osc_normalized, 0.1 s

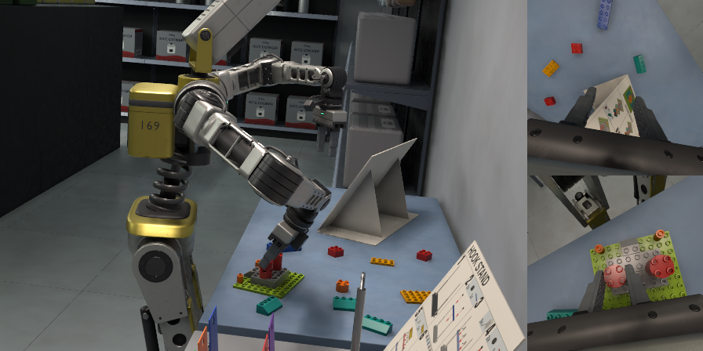R 231 -168 69, -45 22 -87, 44 90 0, 30. L 410 223 271, 0 0 -100, -39 92 0, 55. Base. Camera 90 -1806 675, 7 97 -23, 100 -5 7

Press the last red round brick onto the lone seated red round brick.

[-0.002, -0.001, -0.020, 0.000, 0.000, 0.000, 0.99, 0.000, 0.000, 0.000, 0.000, 0.000, 0.000, -0.01, 0.000, 0.000, 0.000]
